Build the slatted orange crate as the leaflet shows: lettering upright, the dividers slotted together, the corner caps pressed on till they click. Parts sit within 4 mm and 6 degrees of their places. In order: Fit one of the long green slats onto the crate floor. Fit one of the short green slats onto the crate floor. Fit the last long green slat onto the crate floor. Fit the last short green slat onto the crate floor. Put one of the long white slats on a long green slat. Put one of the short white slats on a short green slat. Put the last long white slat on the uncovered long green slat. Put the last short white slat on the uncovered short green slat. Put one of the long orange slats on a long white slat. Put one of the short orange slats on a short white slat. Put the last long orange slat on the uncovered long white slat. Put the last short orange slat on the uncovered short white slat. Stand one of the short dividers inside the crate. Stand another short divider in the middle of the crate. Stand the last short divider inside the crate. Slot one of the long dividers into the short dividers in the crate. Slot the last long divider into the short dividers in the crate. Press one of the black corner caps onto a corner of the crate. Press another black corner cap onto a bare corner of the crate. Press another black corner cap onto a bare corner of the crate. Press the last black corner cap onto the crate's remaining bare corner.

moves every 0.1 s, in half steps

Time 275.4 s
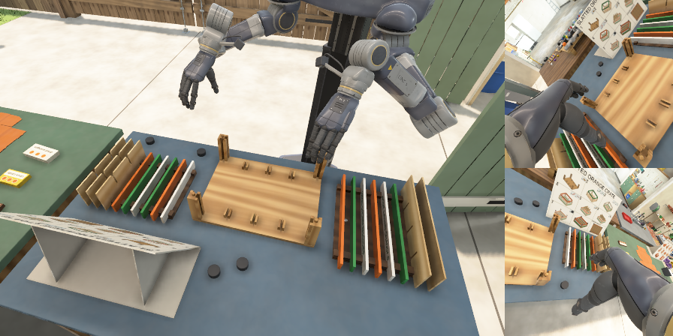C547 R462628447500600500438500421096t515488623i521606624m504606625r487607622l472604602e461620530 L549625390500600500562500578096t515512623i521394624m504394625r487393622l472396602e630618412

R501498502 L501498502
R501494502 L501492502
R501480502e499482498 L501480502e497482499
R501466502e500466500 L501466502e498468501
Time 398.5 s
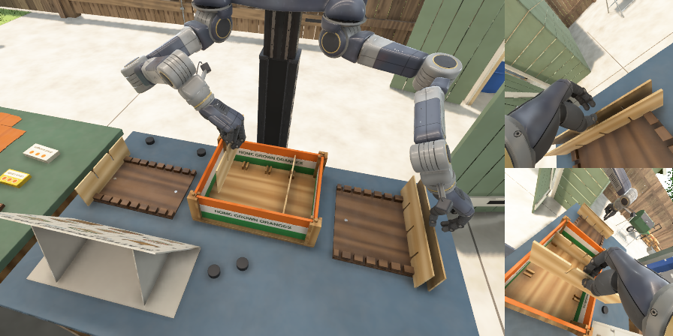C547 R487631396502600496597497476000t515540624i524554625m505554625r490542556l478542551e415611453 L627659349500600500403500525013t515467624i523440625m506439625r490460566l479461559e628595429

R598498493e548488450
R590500495498500496500e547490457
R563512498
R531522499
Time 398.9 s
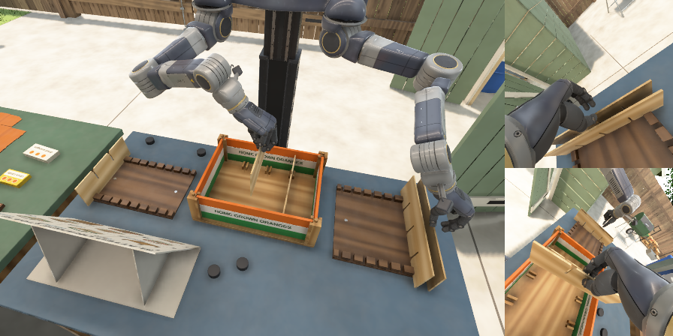C547 R510632394503600496597496476000t515540624i524554625m505554625r490542556l478542551e424609443 L627659349500600500403500525013t515467624i523440625m506439625r490460566l479461559e628595429

R510516502
hold
hold
R497498504498500501500
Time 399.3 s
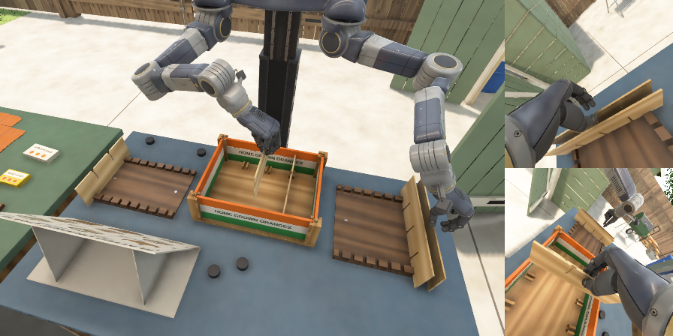C547 R511634394503600495597496476000t515540624i524554625m505554625r490542556l478542551e425610443 L627659349500600500403500525013t515467624i523440625m506439625r490460566l479461559e628595429

hold
R498500501
R496512502
R495526503498502501500
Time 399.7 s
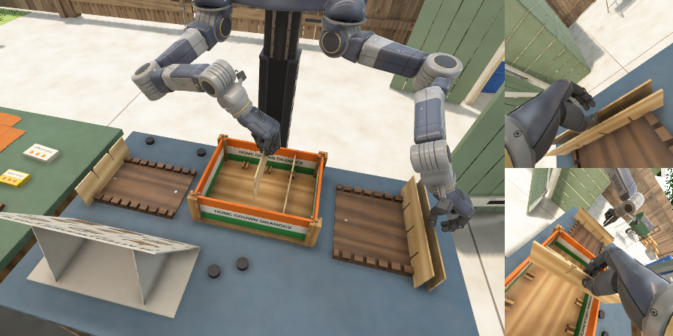C547 R511635394503600495597496476000t515540624i524554625m505554625r490542556l478542551e425611443 L627659349500600500403500525013t515467624i523440625m506439625r490460566l479461559e628595429

R496528505
R497524504
R499518503
R499514503503500501500
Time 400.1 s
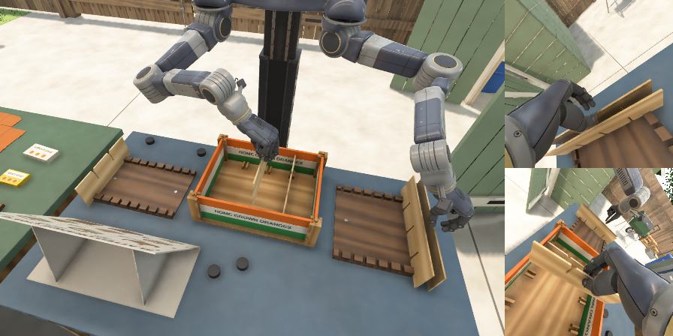C547 R511641394502600494597496476000t515540624i524554625m505554625r490542556l478542551e425614445 L627659349500600500403500525013t515467624i523440625m506439625r490460566l479461559e628595429

R498512501504500500500
R499516498506500499500
R497526499
R498536501
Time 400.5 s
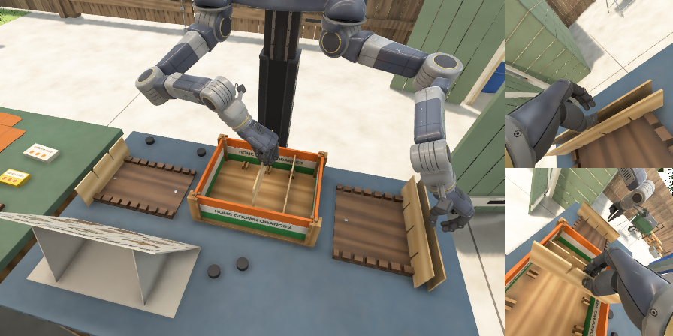C547 R511645393503600498597497476000t515540624i524554625m505554625r490542556l478542551e426616445 L627659349500600500403500525013t515467624i523440625m506439625r490460566l479461559e628595429

R498542501e500518509
R498546501e500518509
R497548504e503524510
R499546503e504524512
